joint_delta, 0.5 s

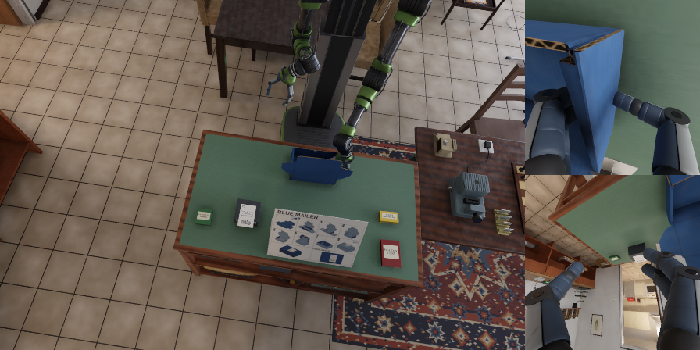R joints -7 -19 142 -60 -108 -72, 385 -328 343, 50 -32 -80, 45 89 -7, 81, tips 0 -50 146, 12 49 147, -12 48 147. L joints -24 25 44 -29 -73 -56, 578 34 19, 15 -24 -96, 6 97 -23, 2, tips 0 8 125, 12 -12 131, -12 -12 131. Torso joints 789. Base. Camera 1498 -375 1797, -43 1 -90, -9 99 5

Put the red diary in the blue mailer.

R501501500500500499501t500500500i500499499m500500500 L500512465497520511498t500487490i500515491m500516490 B500500500
